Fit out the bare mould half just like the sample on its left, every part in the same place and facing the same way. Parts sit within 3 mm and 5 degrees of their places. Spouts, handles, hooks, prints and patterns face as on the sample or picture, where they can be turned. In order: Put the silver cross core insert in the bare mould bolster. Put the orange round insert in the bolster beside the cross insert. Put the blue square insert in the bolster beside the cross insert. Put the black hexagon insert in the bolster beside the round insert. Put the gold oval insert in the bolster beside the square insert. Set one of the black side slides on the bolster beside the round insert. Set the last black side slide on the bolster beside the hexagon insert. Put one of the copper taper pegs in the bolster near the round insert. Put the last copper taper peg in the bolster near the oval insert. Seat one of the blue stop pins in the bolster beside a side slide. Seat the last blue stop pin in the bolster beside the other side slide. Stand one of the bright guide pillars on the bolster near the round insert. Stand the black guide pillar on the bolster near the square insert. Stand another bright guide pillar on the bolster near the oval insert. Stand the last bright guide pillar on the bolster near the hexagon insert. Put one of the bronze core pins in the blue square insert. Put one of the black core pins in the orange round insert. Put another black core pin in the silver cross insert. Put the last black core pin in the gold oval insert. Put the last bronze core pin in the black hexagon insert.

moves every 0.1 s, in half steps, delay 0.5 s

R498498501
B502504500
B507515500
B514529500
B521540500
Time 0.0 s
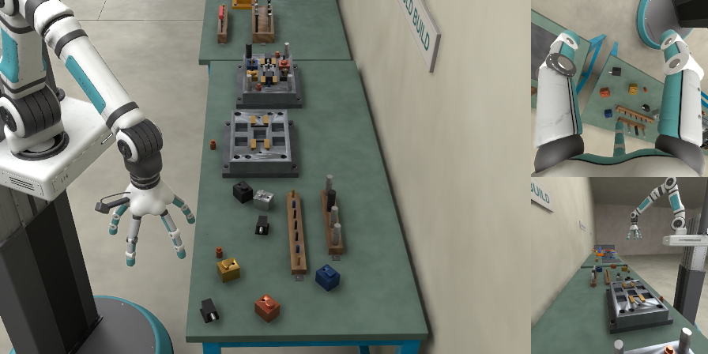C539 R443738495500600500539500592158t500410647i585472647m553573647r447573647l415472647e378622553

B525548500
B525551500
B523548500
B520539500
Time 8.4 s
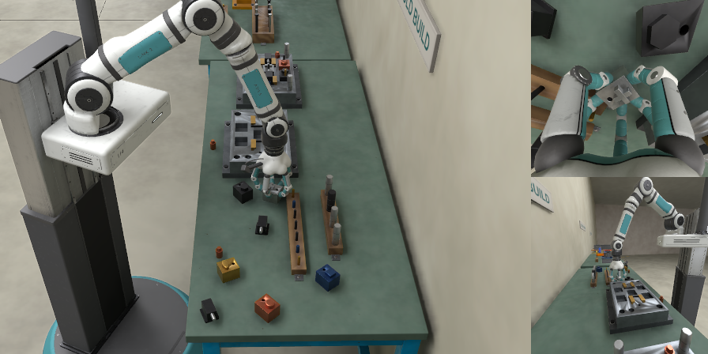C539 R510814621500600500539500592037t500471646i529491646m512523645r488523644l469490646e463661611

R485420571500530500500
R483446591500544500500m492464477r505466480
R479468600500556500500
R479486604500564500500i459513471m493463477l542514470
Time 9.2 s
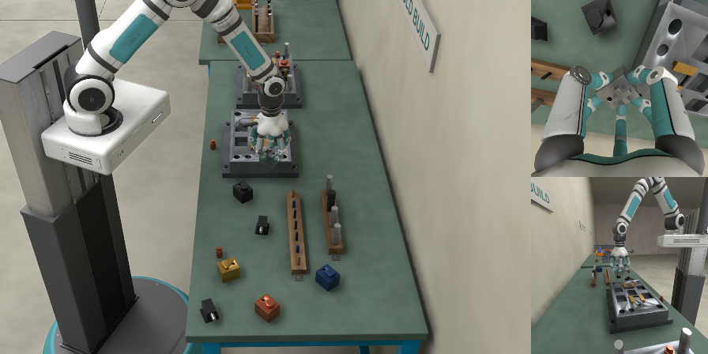C539 R506788642501600500568500573037t500471646i529491646m512522645r488522644l469490646e447645619

R480494595502550499500m496463478r502465481l542515470
R484494573502534499500
R489494549500520500500i459513470m497463478r501465480l542515469
R494494523
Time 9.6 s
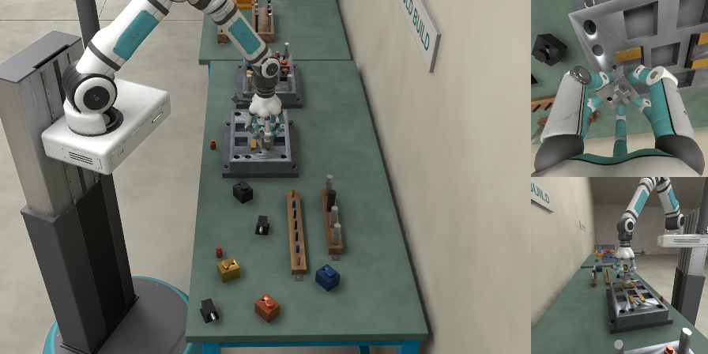C539 R502788665500600499595500532037t500471646i529491646m512522645r488522644l469490646e445648630

R497494505502502499500r500464481
R499492498m498463479r499464481
hold
R498494499
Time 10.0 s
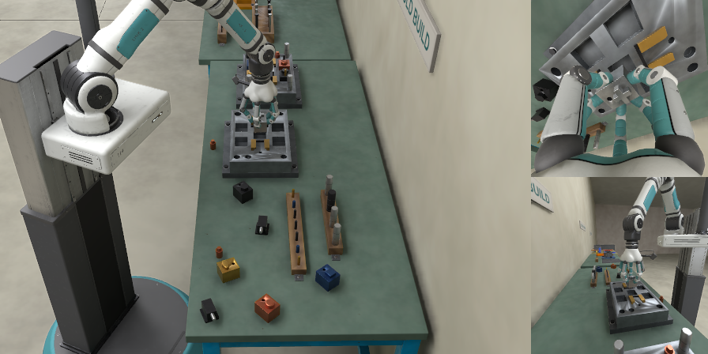C539 R499788682500600499600500504038t500471646i529490646m513522645r487522645l469490646e443652638

R498502499501500502500m499462479
R499512498
R501516498501500502500
R499514498
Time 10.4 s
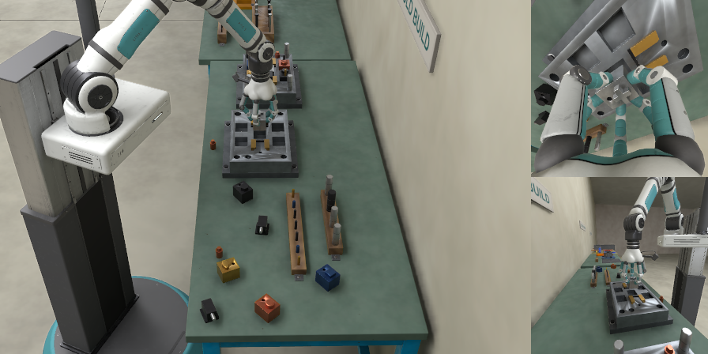C539 R499788683501600500600499504038t500470646i529490646m513522645r487522645l469490646e443652638

R498512499
R496510499
R496508499
R498506499
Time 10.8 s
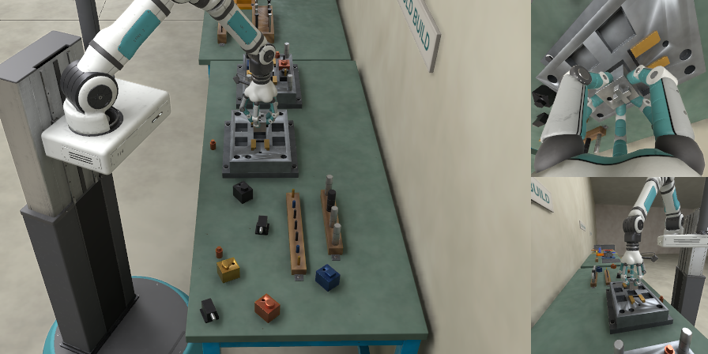C539 R500791683499600500600501503038t500470646i529490646m513522645r487522645l469490646e445654639

R499506498
R498504499
R498500499t500532480i458513469m499463479r499465482l543514469
hold
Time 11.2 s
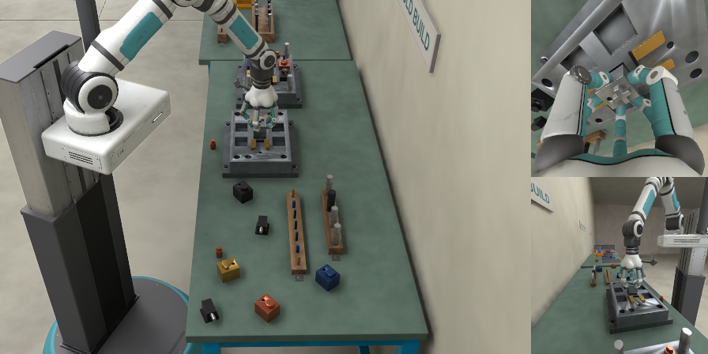C539 R499795683499600500600501503038t500470646i529490646m513522645r487522645l469490646e446656640

hold
R495502497i459513471l542513470
R495510497
R495514497
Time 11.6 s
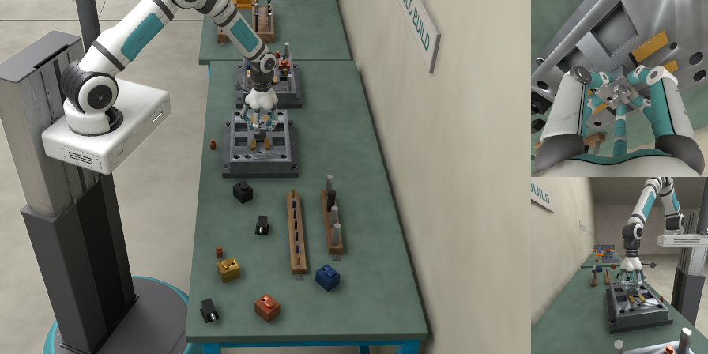C539 R500797683499600500600501503038t500470646i529490646m513522645r487522645l469490646e447658641

R495514497i458512470m499463480l543514469
R495516497
R495516497
R495508497
Ri459512471r498466482l541513471
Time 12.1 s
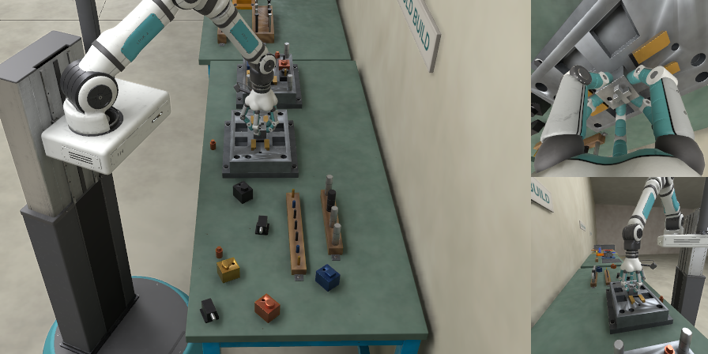C539 R499799683499600500600501503038t500471646i529490646m513522645r487522645l469490646e448659641

hold
Ri459512470l542513470
R495508497t500525486i466510479m498471485r500473487l534510479
R497502497t500509496i487504495m498491497r502492497l513504495
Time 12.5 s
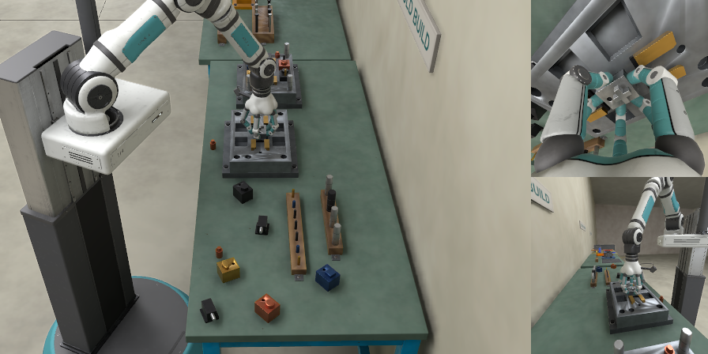C539 R499802683499600500600501503038t500471646i529490646m513522645r487522645l469490646e448661642

R497498497t500499500i500500501m500500501r500500501l500500501
R497496497i501500500m501500500r499500500l500501500
Rm501500500r499500500l500500499
Rt500500499m501500499r498500499l500500499
R498494499t500498499i501499499m503501499r497502499l498499499
R498480499t500493500i505498500m508506500r492507501l494498500
R496462495t500489500i510497499m513512500r488511501l491497500
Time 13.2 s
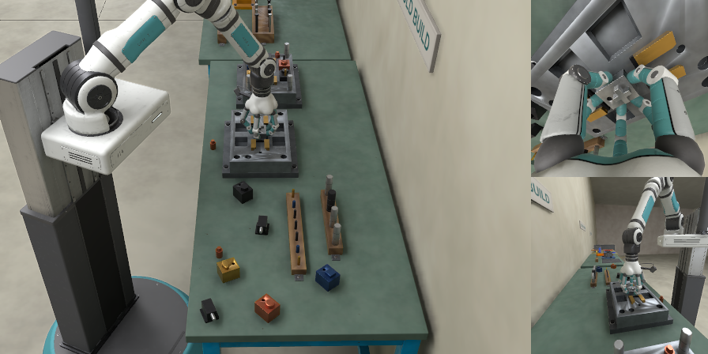C539 R500802683499600500600501504041t500468646i531490647m512524646r488524645l468489647e448661642

R498442480500498500500t500488501i512496501m511512501r489511502l489497501
R500432458500496500500t500493501i508498501
R501448427500494500500l497499500
R503472403500494500500t500499500i501500500
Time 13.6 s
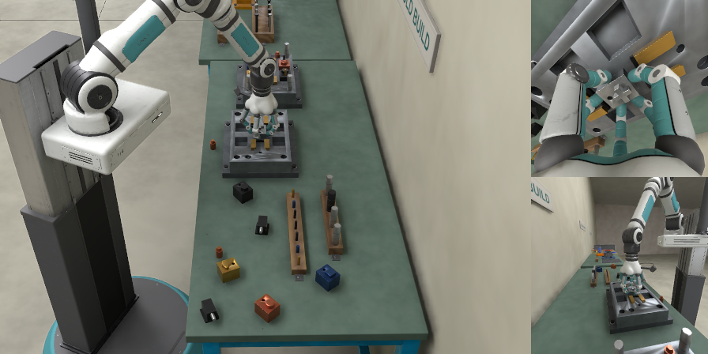C539 R500800683499600500600501503048t500465646i534489646m516526645r484527645l465488646e448660641

R502488393500492500500
R503496391498490501500
R503498391498488501500
R503498391500486500500
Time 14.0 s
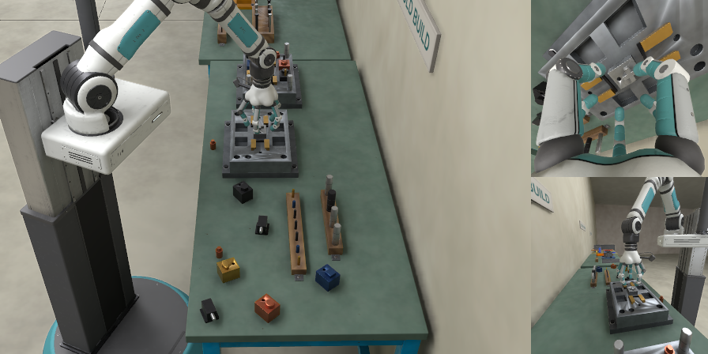C539 R500788674499600500600501506075t500454647i544486647m527537646r474537647l455486647e444650634

R501498391500486500500
R501498389498486501500
R501498391498486499500
R503498391499486498500
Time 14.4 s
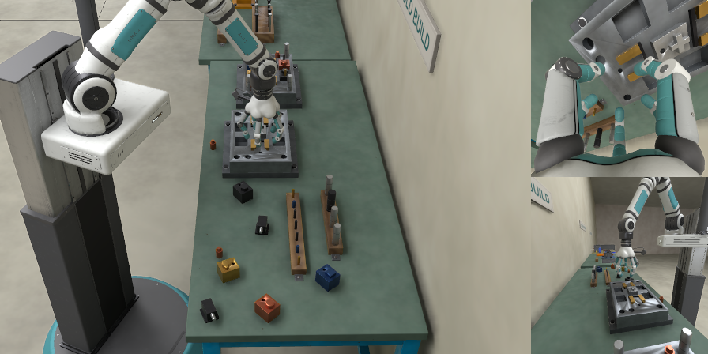C539 R501787651499600500599501514076t500454647i544486647m527538646r473537647l456486646e445644622

R503498391500486500500
R503498391498484501500
R501498391498484499500
R501498391499484498500
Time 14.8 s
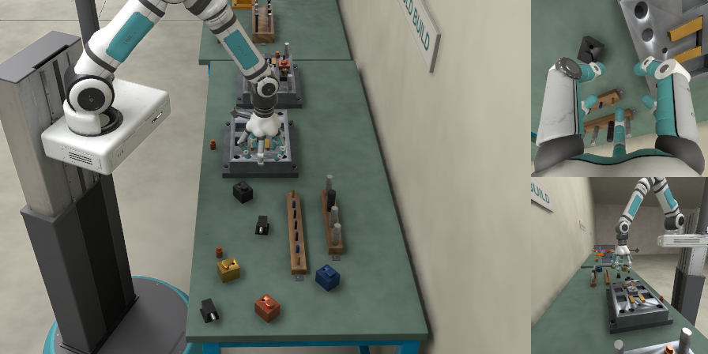C539 R502787627499600500597501524076t500454647i544486647m527538646r473537647l456486646e446641611

R501498391500484500500
R503498391498484501500
R501498391498484499500
R501498391498484499500
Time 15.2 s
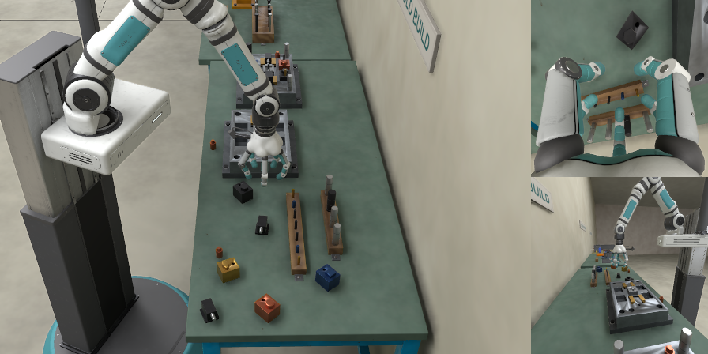C539 R503787603499600500594500535076t500454647i544486647m527538646r473537647l456486646e446640599

R504498393499484498500
R504498393500486500500
R503498391498486501500
R501498391498486501500
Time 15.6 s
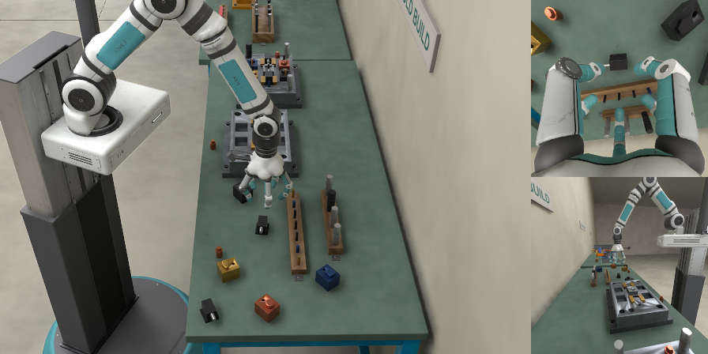C539 R504787579500600500588500547076t500454647i544486647m527538646r473537647l456486646e447641587

R501500391499486498500
R503498391499488498500
R501498391498488501500
R501500391498488501500
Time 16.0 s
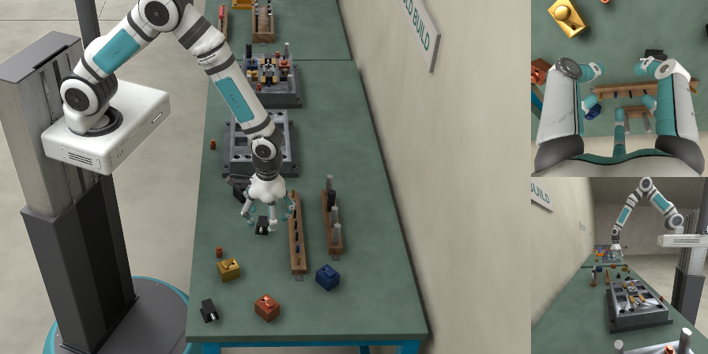C539 R505787556500600500583500556076t500454647i544486647m527538646r473537647l456486646e447643575

R502508393499490498500
R502520399499492498500
R501546418498494501500
R500566444498496501500
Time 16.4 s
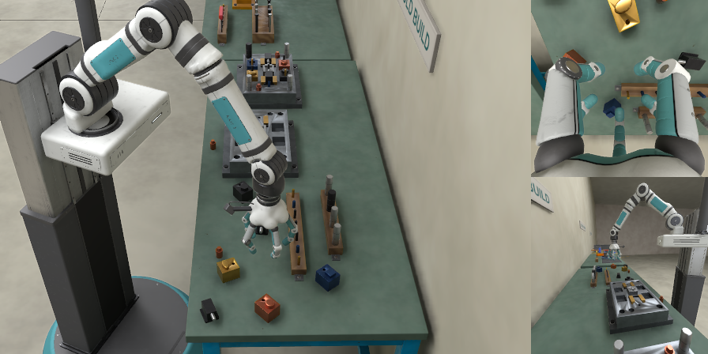C539 R506787532500600500577500564076t500454647i544486647m527538646r473537647l456486646e447648564

R500564471
R499546490
R498522499
hold
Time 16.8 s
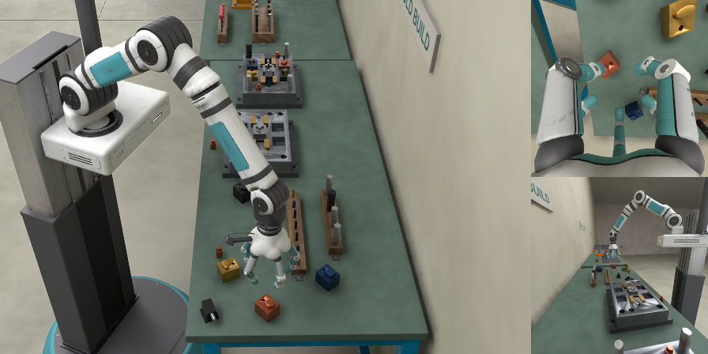C539 R507793511500600501572500569076t500454647i544486647m527538646r473537647l456486646e449658552

hold
hold
hold
hold
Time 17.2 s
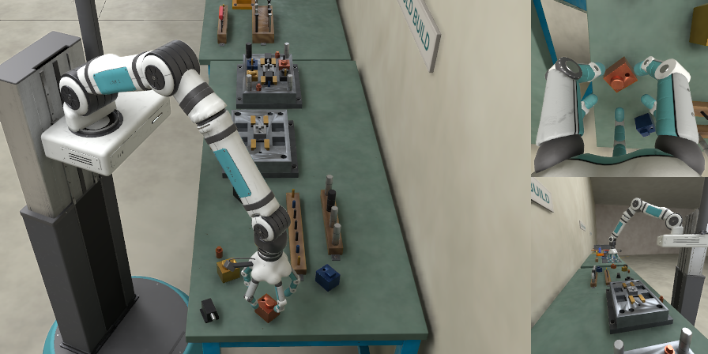C539 R507803507500600500572500570076t500454647i544486647m527538646r473537647l456486646e452666548

R499500502
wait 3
R498516501t500504500i496501500m499497500r502497500l503501500
R500532500t500505500i495502500m498496500r503495500l504501500
R500538500t500505500i495502500m497496500l504501500
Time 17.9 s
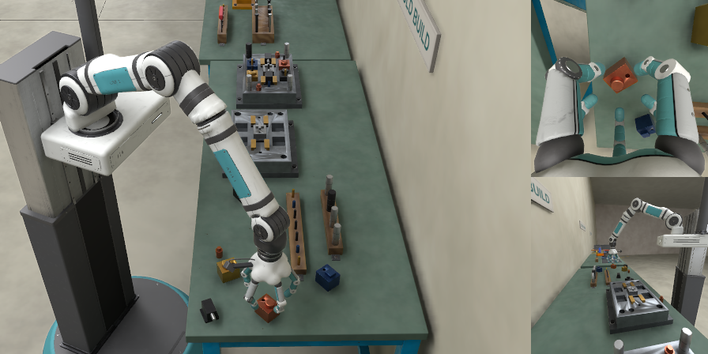C539 R507803507500600500572500570076t500454647i544486647m527538646r473537647l456486646e452666548

R498534501t500505500i495502500m497496500r503496500l504501500
R496524501t500505500i495501500m497496500r503496500l504502500
R498516501t500505500i495501500m497496500r503496500l504502500
Rt500505500i495501500m497496500r503496500l504501500
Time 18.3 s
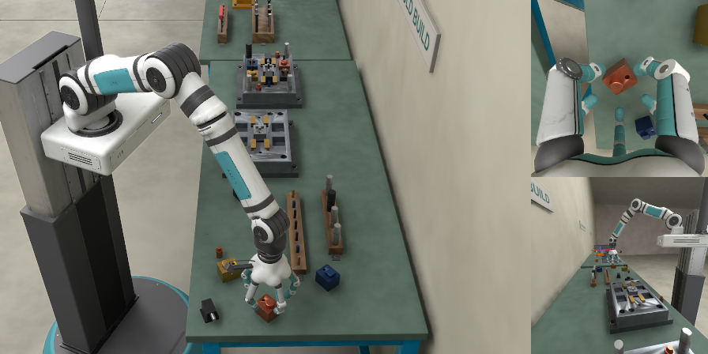C539 R508807507500600500572500570071t500457647i542487647m526536646r475535647l458486646e453668548

R498502501t500505500i499500500m497496500r503496500l504501500
Rt500505500m497496500r503496500l504501500
Rt500505500m497496500r503496500l504501500
Rt500505500m497496500r503495500l504501500
